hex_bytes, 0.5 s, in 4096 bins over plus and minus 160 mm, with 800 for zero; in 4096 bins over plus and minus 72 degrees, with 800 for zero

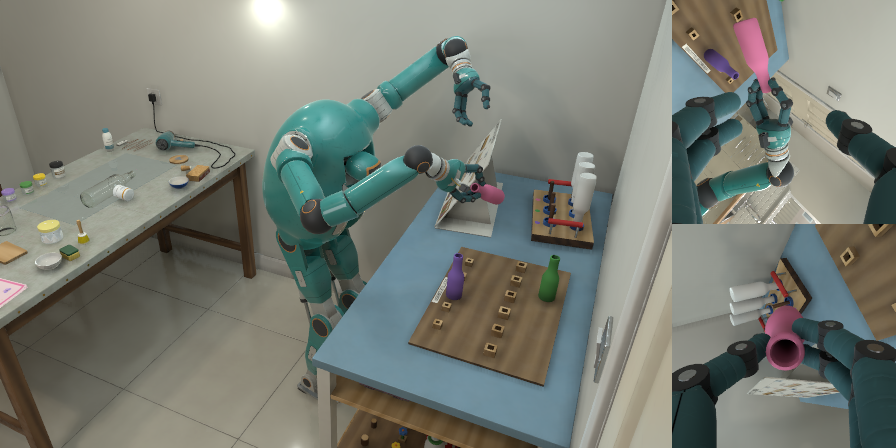R 379 728 1398, 77 53 36, -50 84 -18, 15, tips 0 -17 144, 12 14 146, -12 16 146. L 400 584 1593, 16 56 -81, 50 -76 -43, 66, tips 0 42 145, 12 -41 146, -12 -41 146. Base. Camera 1037, -1 51 86, 100 1 0

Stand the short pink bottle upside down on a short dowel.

4AA50F71D99C74495AFEA800800800800800800800800800800800800800800800798800800800800800800800800800800800800
